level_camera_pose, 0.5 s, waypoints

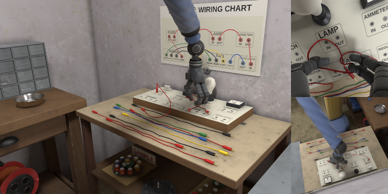R 223 431 1167, 1 100 0, 35 0 -94, 48, tips 0 -36 159, 15 34 160, -15 34 160. Base. Camera 496, -1 32 95, 100 4 0
R556608542501600500535500406048t500500500i500500500m500500500 B500500500

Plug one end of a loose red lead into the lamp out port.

R553608537500600500535500406048
